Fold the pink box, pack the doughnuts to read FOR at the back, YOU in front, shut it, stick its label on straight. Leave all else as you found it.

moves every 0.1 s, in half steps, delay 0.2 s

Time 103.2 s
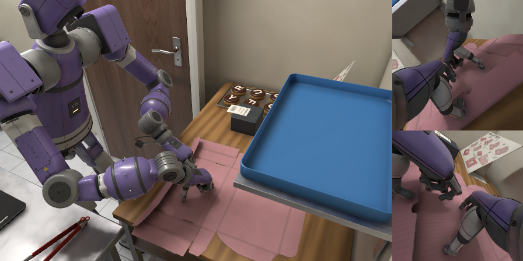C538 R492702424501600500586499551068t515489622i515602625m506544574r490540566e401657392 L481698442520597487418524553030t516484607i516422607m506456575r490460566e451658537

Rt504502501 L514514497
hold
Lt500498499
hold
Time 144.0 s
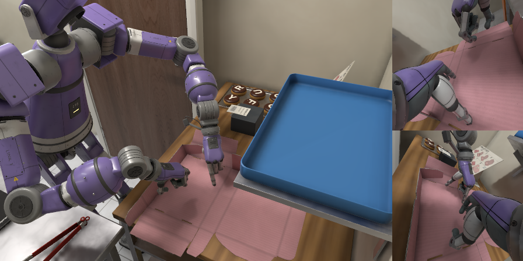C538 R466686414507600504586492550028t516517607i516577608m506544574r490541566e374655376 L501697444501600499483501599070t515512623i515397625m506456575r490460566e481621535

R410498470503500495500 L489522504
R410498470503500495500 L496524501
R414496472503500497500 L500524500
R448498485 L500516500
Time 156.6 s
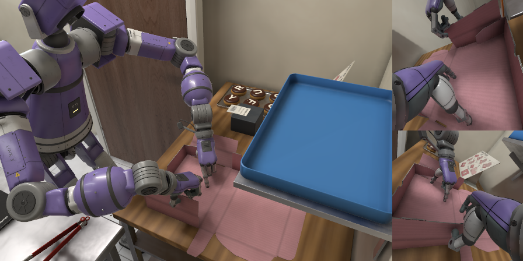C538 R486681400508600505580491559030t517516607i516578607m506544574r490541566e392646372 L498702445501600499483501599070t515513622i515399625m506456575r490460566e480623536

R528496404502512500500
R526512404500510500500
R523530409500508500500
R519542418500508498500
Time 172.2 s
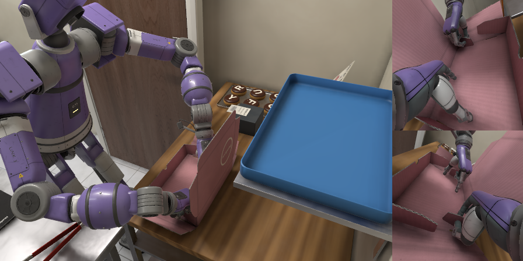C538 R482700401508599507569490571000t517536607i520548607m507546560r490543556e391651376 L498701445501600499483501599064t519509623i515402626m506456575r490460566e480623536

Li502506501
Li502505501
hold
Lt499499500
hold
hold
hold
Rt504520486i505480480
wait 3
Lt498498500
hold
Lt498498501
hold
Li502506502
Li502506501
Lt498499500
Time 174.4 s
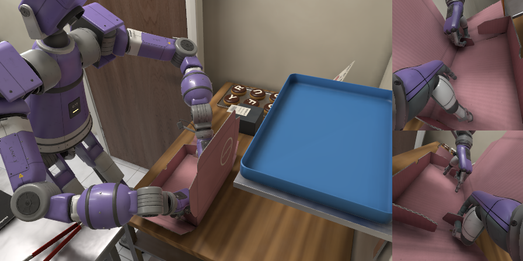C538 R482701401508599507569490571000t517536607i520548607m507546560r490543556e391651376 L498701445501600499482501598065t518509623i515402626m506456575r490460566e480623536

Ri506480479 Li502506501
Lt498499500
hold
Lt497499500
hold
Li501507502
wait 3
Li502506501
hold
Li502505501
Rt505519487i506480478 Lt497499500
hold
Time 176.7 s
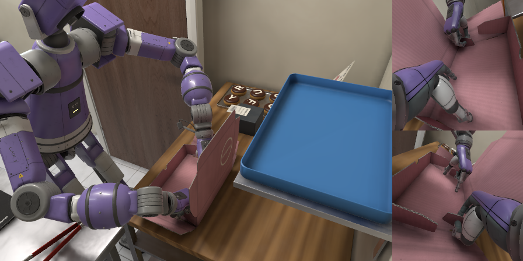C538 R482701401508599507569490571000t517536607i520548607m507546560r490543556e391651376 L498701445501600499482501598064t517509623i515402626m506456575r490460566e480624536

hold
Li502503501
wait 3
Li502502501
Li502502500
Li502501500
Li502500500
Rt504519488i506479477 Li501497499
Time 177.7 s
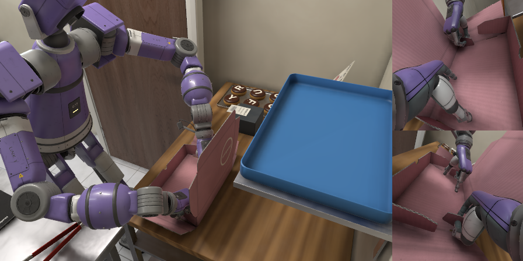C538 R482701401508599507569490571000t517535607i520548607m507546560r490543556e391651376 L498701445500600499482501598064t517509623i516403626m506456575r490460566e480623536

Li501495499
Li501494498
Li501493498
Li501493498
Li501492497
Li501493497
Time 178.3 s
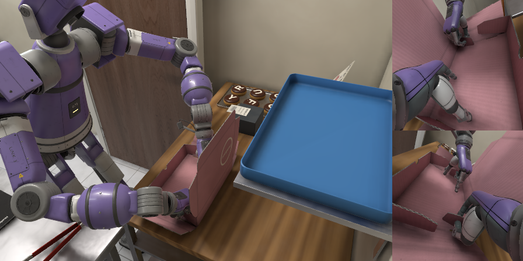C538 R482701401508599507569490571000t517535607i520548607m507546560r490543556e391651376 L498701445500600500482500598064t517508623i516400626m506456575r490460566e480623536

hold
Li500494498
Li500493497
hold
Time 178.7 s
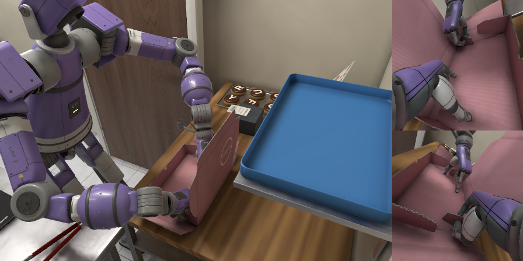C538 R482701401508599507569490571000t517535607i520548607m507546560r490543556e391651376 L498702445500600501483499598067t516508623i516395624m506456575r490460566e480623535

hold
Li500496498
Li499496498
hold
hold
hold
Li500497499
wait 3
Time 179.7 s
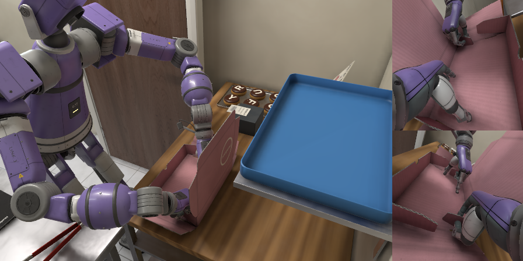C538 R482701401508599507569490571000t517535607i520548607m507546560r490543556e391651376 L497702445500600501483499599068t516508623i515393623m506456575r490460566e480623535

Rt504519489i506479476
Li499500500
Li500501500
hold
Li500502501
hold
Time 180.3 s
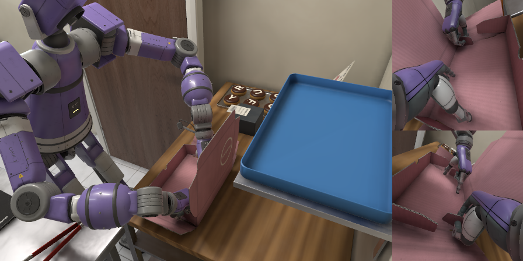C538 R482701401508599507569490571000t517535607i520548607m507546560r490543556e391651376 L497702445500600501483499598069t516508623i515392623m506456575r490460566e480623535

hold
Li500503501
hold
Li500503501
hold
Li500503501
hold
Li500504501
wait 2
Li500504501
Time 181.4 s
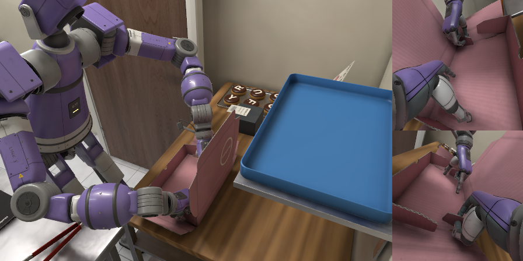C538 R482701401508599507569490571000t517535606i520548607m507546560r490543556e391651376 L497702445500600501483499598068t516509623i515395624m506456575r490460566e480623535

Li500505502
Li501506502
Rt504519490i506479475 Li501508502
Li501508502
Li501508502
Li501509503
Li500510503
Li500511503
hold
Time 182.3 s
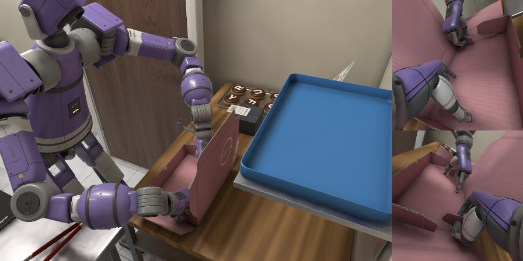C538 R482701401508599507569490571000t517535607i520548607m507546560r490543556e391651376 L498702445500600500483500598067t516509623i516397625m506456575r490460566e480623535

R502508502
Rt504522487i506481478
R502506500
Li501508502
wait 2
Li501507501
Lt499501501i500496499
Li500496499
Lt499502500i500496499
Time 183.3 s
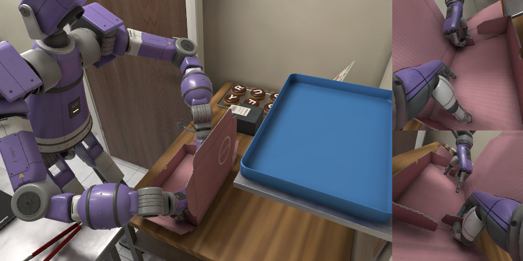C538 R482701401507599507569490571000t517533608i520546605m506546561r490543556e391651376 L498702445500600500483501599067t516510623i515399625m506456575r490460566e480623535

Lt499503499
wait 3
Lt499504499
Li500497499
Rt504522486i506481479 Lt499505498
Li500496499
Lt499506498
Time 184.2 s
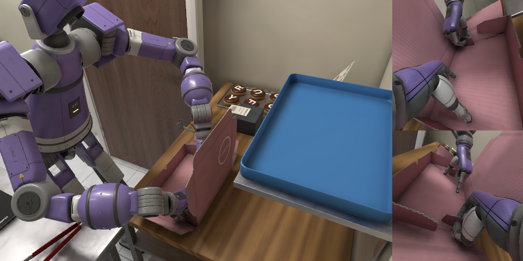C538 R482701401507599507569490571000t517533608i520546605m506546561r490543556e391651376 L498702445500600500483500599068t516510624i515396624m506456575r490460566e480623535

hold
Lt499505498i501497499
hold
L499506506500502500500t499495501i500502501
L497476507498508500500t500487502i500509502
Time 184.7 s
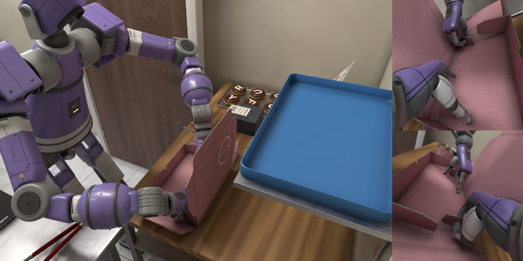C538 R482701401507599507569490571000t517533608i520546605m506546561r490543556e391651376 L498702445500600500483500599071t515512623i515395624m506456575r490460566e480624535

L497440507494512501500t500484502i500511502e505462522
L500414508492516500500t500487500i500511500
Ri505482480 L502416518492518500500t500490500i500511500
L510440547492518502500t500489500i500511500
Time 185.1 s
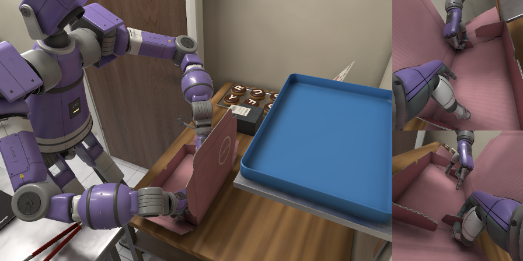C538 R482701401507600507569490571000t517533608i520546605m506546561r490543556e391650377 L497694446500600497489503599052t515498625i515405626m506456575r490460566e480617540

L522454575492518502500t500487500i500512500
L526474593494518501500t500489500i500511500
L532482600492518502500t500497500
L534488599492518502500t501485497i501517497m500500498r500500498
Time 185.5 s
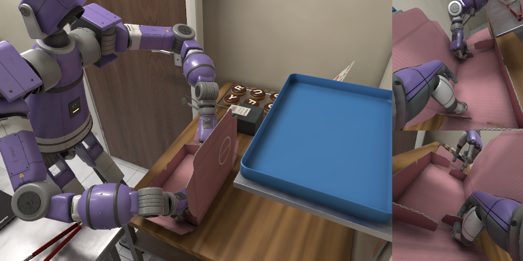C538 R482701401507599507569490571000t517533608i520546605m506546561r490543556e391650377 L500681457500600492501508600030t515484625i515420626m506456575r490460566e476612552

L536490599494518499500t500501500i500503500m500500499r500500499
L540494598496518499500t500496499i500505499
L543502593496518501500t500504501i500496501m500500501r500500501e489494515
L547514586498516500500e502500500
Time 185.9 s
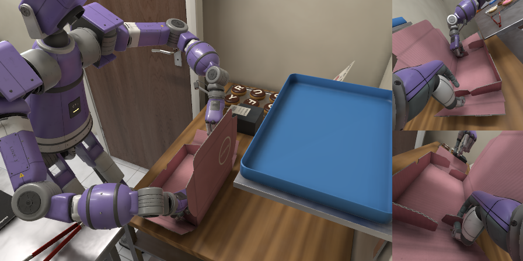C538 R482701401507599507569490571000t517533608i520546605m506546561r490543556e391650377 L507679478498599487514513598018t515476624i516430625m506457573r490460565e469611562

L547528574498516500500i499497501
L530552543496516501500t500501500
Rt504522485i505482481 L512562510492512502500
L496544480494508501500
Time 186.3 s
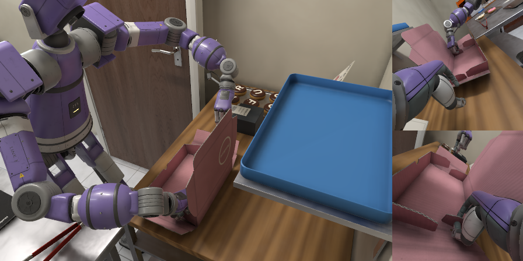C538 R482701401507599507569490571000t517533608i520546605m506546561r490543556e391651376 L516682495496599485525516595021t515478624i515427626m506457574r490460566e470613559

L487518466
L481506461500500500500
L482506463497498503500
L481496459491500504500
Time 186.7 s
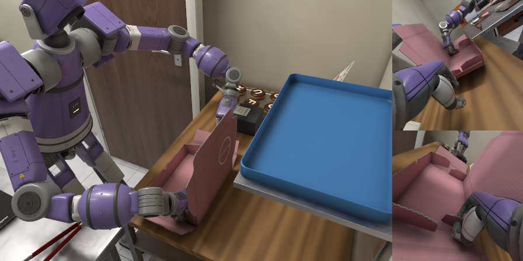C538 R482701401507599507569490571000t517534608i520547605m506546561r490543556e391651376 L515690491494598481530520593021t515478624i515427626m506457574r490460566e472618556

L478482456488500503500
L476478454e502492502
L476482454e505490497
L477486450e507494492
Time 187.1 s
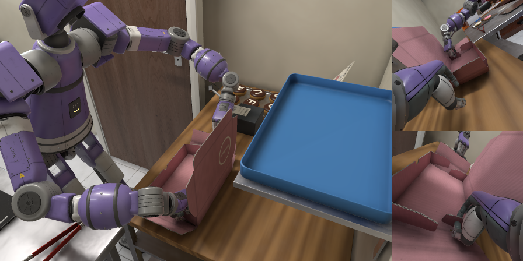C538 R482701401507599507569490571000t517534608i520547605m506546561r490543556e391651376 L510688482493597476529526592021t515478624i515427626m506457574r490460566e472618556

L475494452
L476504454
L479510458
L481516461i500499500
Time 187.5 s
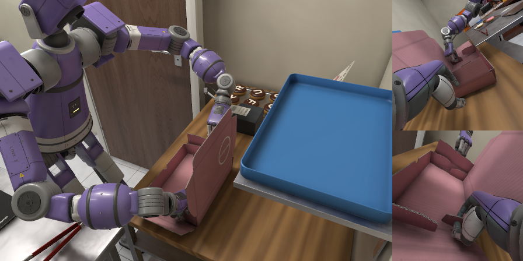C538 R482701401507599507569490571000t517534608i520547605m506546561r490543556e391650377 L505686472493597476529526592021t515478624i515428626m506457574r490460566e473618554

L482520465i500495500
L483526469502500502500i499490501
Rt504522484i505482482 L487526476506500499500i499488502
L493524485513500495500i499491501
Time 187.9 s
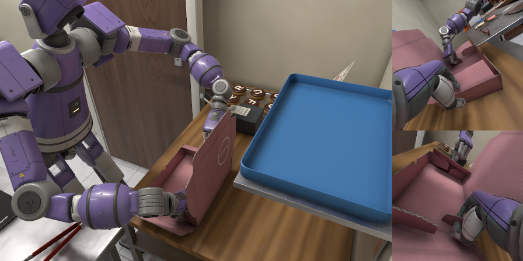C538 R482701401507600507569490571000t517534608i520547605m506546561r490543556e391650377 L502688465493597475529526592018t515478624i516434624m506457574r490460566e474620551

L496518493519500494500i499495501
L499512494523500493500i500498500e520478479
L499510496521500493500i500501500
L502506498513500495500i500502500
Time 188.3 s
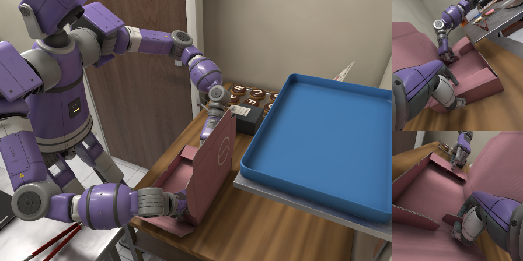C538 R482701401507600507569490571000t517534608i520547606m506546561r490543556e391650376 L500693462496599487529513595024t515478624i515423626m506457574r490460566e477619547

Li500502500
Li500503500
Li500504500
L502502500504500499500t500497500
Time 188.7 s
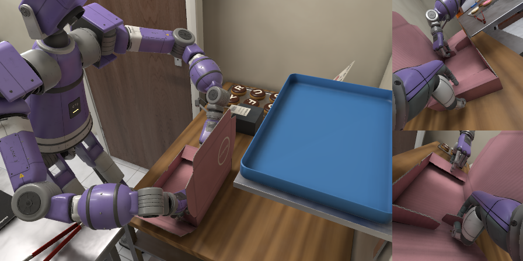C538 R482701401507600507569490571000t517534608i520547606m506546561r490543556e391651376 L500693462498600493530507595023t515479624i515424625m506457574r490460566e478617546

L501508496514500497500t500492500i500509500
L503514493523500495500t500489500i500501500
L503516493527500492500t500492500i500502499
L503516497525500493500t500496498i501508498m500500499r500500499
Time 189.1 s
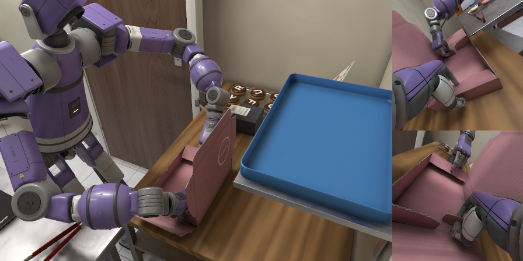C538 R482701401507600507569490571000t517534608i520547606m506546561r490543556e391651376 L500694462500600501530499595016t515473625i515428626m506457574r490460566e480616542

L502514502517500494500m500500498r500500498
Rt503522483i505482483 L503512503504500499500t501494498i501510499m500500497
L504512507490500502500t501494499i501507499r500499498
L504510511483500506500t501494499r500499498
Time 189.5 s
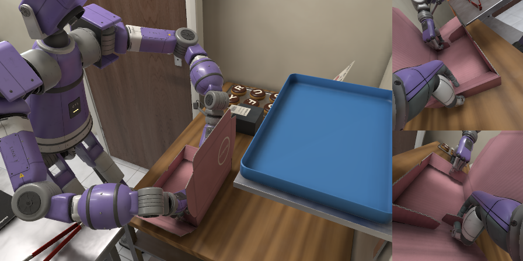C538 R482701401507600507569490571000t517534608i520547606m506546561r490543556e391651376 L501697462504599513530487595011t515471623i516433625m506457572r490460564e482615539

L504508511479500507500t500493499i500506499m500500499
L504508507477500507500t500493498i500508498r500500499
L503506505481500506500t501493498i501509498m500500499r500500499
L503506505488500503500t501491498i501510498
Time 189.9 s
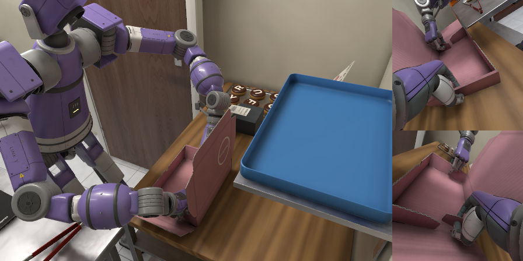C538 R482701401507600507569490571000t517534608i520547606m506546561r490543556e391651376 L501698463500600501530499595006t516467623i516435624m506456570r490459563e479619543

L503506503494500501500t501491497i502510497r500500499
Lt501489497i502511497
Lt501488496i502513496m500500499r500500499
Lt501487496
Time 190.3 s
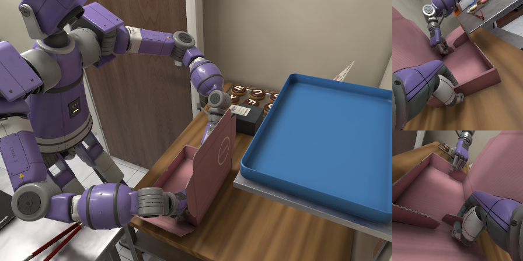C538 R482701401507599507569490571000t517534608i520547606m506546561r490543556e391651376 L502698463498600494530507595003t516465623i516438624m506456569r490459562e478620544

Lt501486495i501515495
L500506502497498503500t501485495i502516494
L500504502493498504500t502484495i503517494r500500499
L502502502490498502500t502483494i503518494
Ri504482484 L502500502490498502500t502482493i503519493m500500499r500499499
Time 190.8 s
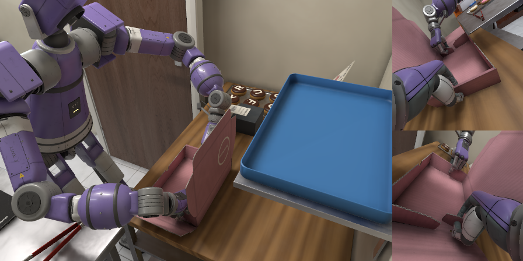C538 R482701401507599507569490571000t517534608i520547606m506546561r490543556e391651376 L502698463497600492530508595002t515464623i516438624m506456568r490459561e477621545

Lt502481493i503520492
Lt503480492i504522491
L500500500500500500500t503479492i504523491r500500499
Rt503523482 L500500498502500500500t503478491i503524490m500500499
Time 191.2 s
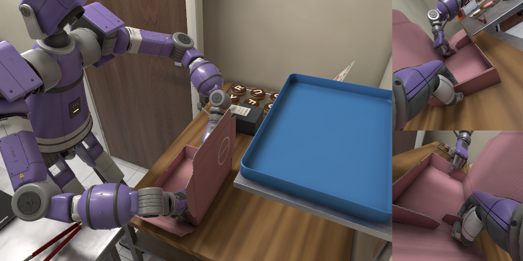C538 R482701401507600507569490571000t517534608i520547606m506546561r490543556e391651376 L502698464496599487529513595001t516463623i516438625m506456567r490458560e476622546

Lt501477490i500525488
Lt501476490i501527488
L502500500t504475489
Lt504474488i505527488m500500499r500500499
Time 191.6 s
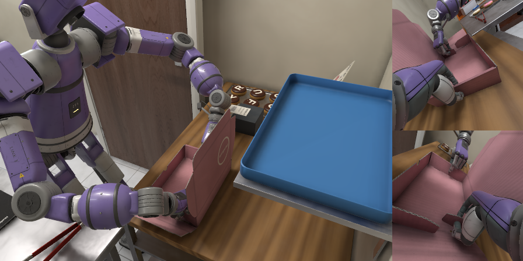C538 R482701401507599507569490571000t517534608i520547606m506546561r490543556e391651376 L502698464497599488529512595000t515463623i516439624m506456566r490458559e476621546

Lt504473487i505527487
hold
Lt504472486i505525487r500499499
Lt504468484i505526486
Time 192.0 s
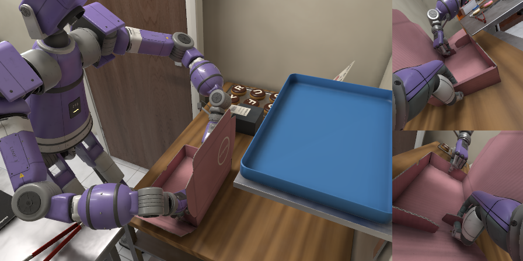C538 R482701401507599507569490571000t517534608i520547606m506546561r490543556e391651376 L502698464497599488529512595000t516462622i516444624m506456565r490458558e476621546

Lt504468483i505525486
L499500496t504469484m500500499
L494506493504500499500t503476489i503519491r500500499
L490510492506500499500t502481492i502514494m500500498
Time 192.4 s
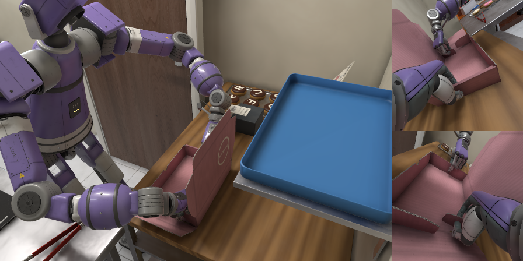C538 R482701401507599507569490571000t517534608i520547606m506546561r490543556e391651376 L502698464497599489529512595000t517461623i517446623m506455564r490457557e476621546

L490514494508500498500t502485495i501510497e508494490
L493516495t501488496i500507498e506496490
L495516497504500501500t502490497i501505498
Rt503523481i504482485 Lt501491498i500503499
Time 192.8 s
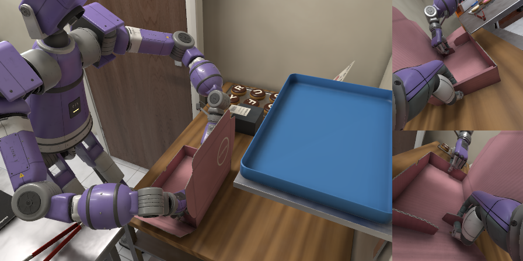C538 R482701401507600507569490571000t517534608i520547606m506546562r490543556e391651376 L501698463499600493529508596000t516462623i516446624m506455563r490457556e478619545

Lt502492498i500502499
Li500501500
L496512499t503486495i501505498m500500502
L496506501497500503500t504473488i503517492m500501503r500500501
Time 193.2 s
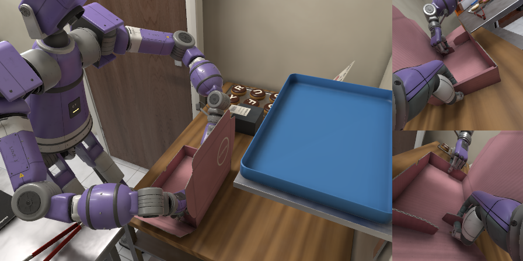C538 R482701401507599507569490571000t517534608i520547606m506546562r490543556e391650376 L501698463499600493528507596000t516463624i516445624m506455561r490457556e478619544

L496502501493500504500t506462478i506529483
L496500501491500504500m500500501
L498498502491500504500t507461477i507530482r500500499
hold
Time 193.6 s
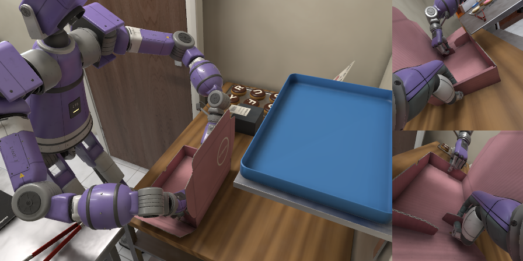C538 R482701401507599507569490571000t517534608i520547606m506546562r490543556e391651376 L501698463497599489528511595000t516461623i517446623m507455563r490457557e477620546

L500498500
L500498498502500500500
hold
L500500498502500500500
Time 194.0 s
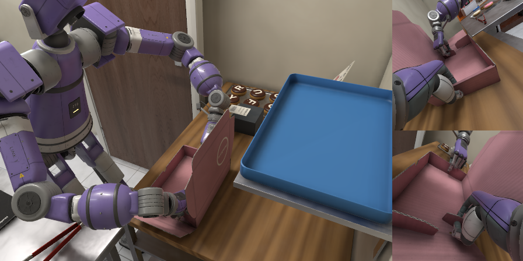C538 R482701401507599507569490571000t517534608i520547606m506545562r490543556e391651376 L501698463497599488529512595000t516460623i516446624m507455563r490457556e476621546

hold
hold
L495508495500498500500t506466481i506528484m500500499r500499500
L492514493502498500500t505473486i504521489
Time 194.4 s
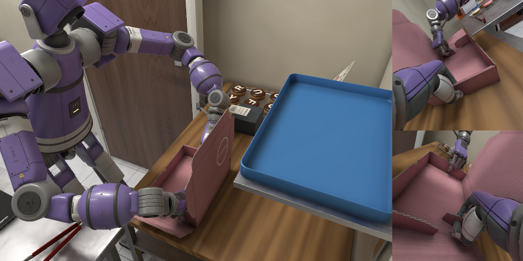C538 R482701401507599507569490571000t517534608i520547606m506545562r490543556e391650376 L501698463497599489529512595000t516460623i516446624m507455563r490457556e476620546

L492518493502498500500t504479491i502514494
L492526493t504483493i501510496
L493530495t501486495i502510496
Rt503523480i504483486 L493536495t500487496i501507497
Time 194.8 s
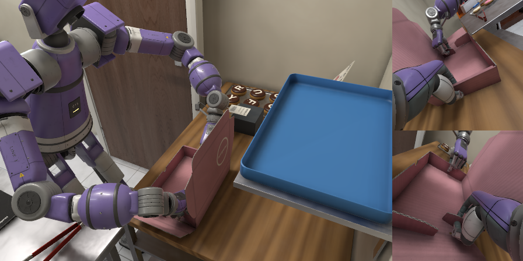C538 R482701401507600507569490571000t517534608i520547606m506545562r490543556e391650377 L501698463498599489527511596000t516462623i517447623m507454561r490456556e477621546

L493538495t500488497i501505498
L493536497503500503500t501488497i501503499
L494536499t501488497i500501500
L494536499
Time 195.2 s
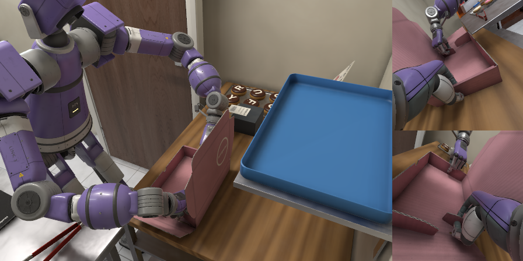C538 R482701401507599507569490571000t517535608i520547606m506546562r490543556e391650377 L500699462499599489527511596000t515466625i517449622m507455559r490456556e477621545

Lt501488496
hold
Li500499500
Lt501488497
L492532502m500500503
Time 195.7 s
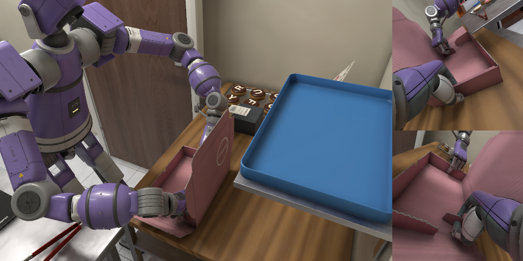C538 R482701401507599507569490571000t517535608i520547606m506546562r490543556e391650376 L500699462499599489527511596001t515468625i517448623m507455558r490456556e477621545

L493522504t500501501i498487504m500501508r500501502
L493510504t500526502i497464505m500501513r500503506
L495496503t501538500i497452501m499502512r500502506
L497478505t501538497i500462497m499501509r500502507
L498456498504494501500m499500506r500501505e505466511
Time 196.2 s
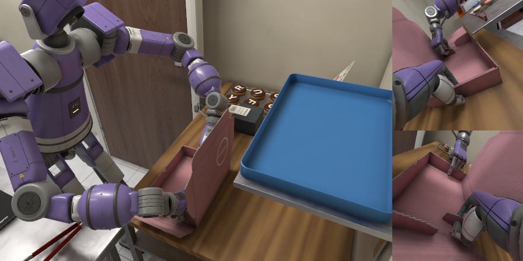C538 R482701401507599507569490571000t517535608i520547606m506546562r490543556e391651376 L500698462498599490527510596051t515497627i514405627m506457568r490459562e477621546

L496438493506486499500m500499507e507452513
L494440481508478498500m500499504
L489456470508474500500
L486476456508470500500
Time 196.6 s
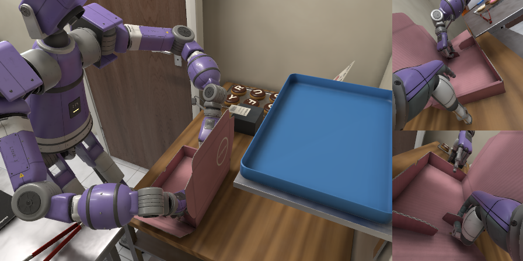C538 R482701401507600507569490571000t517535608i520547606m506546562r490543556e391650377 L499687460499600493519507598071t515512623i515395624m506457575r490460566e478613548

L482494445506466501500
L479506441504466501500
L480510445504466501500
L486524456502472502500
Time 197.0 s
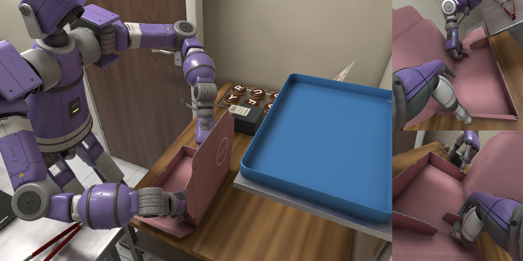C538 R482701401507600507569490571000t517535608i520547606m506546562r490543556e391650377 L495685449500600499493501600072t515512623i515394624m506456574r490460566e481609542

L493540469502478500500
L499554484502484500500e501532477
L499556494500488500500e498530482
L500554498
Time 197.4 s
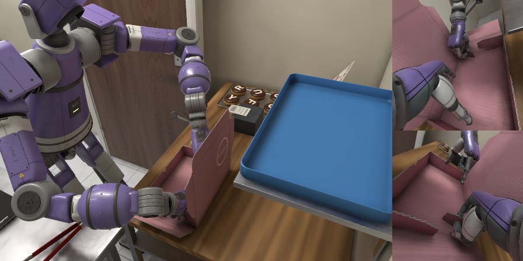C538 R482701401507600507569490571000t517535608i520548606m506546562r490543556e391650377 L493692443500600500480500598072t515512623i515394624m506456574r490460566e483615535

Rt502523479i504483487 L502546500500496500500
L502540500
L500530500
L500518500
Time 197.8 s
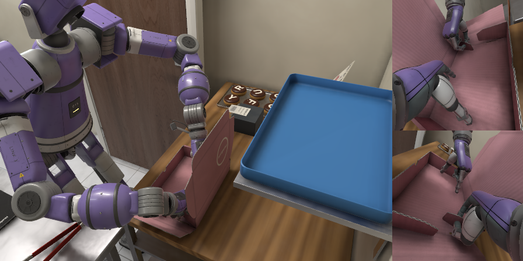C538 R482701401507600507569490571000t517535608i520548606m506546562r490543556e391650377 L493701443500600500476500597072t515512623i515394624m506456574r490460566e482620533

hold
hold
Lt500498501i501499500
Lt500497501
hold
